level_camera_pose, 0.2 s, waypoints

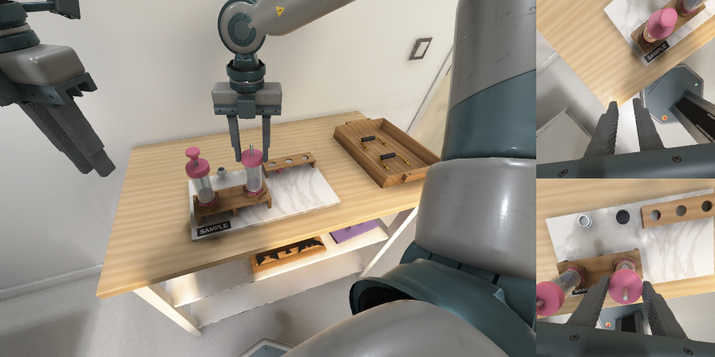R -39 318 400, 0 100 0, 100 0 -1, 53. L -279 223 255, 0 100 0, 98 0 -21, 24. Base. Camera 1392, 0 70 71, 100 0 0
R490580350500600500600500499053 L430556314500600500598500479024 B500500500

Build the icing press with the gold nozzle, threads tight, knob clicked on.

R490580350500600500581500442049
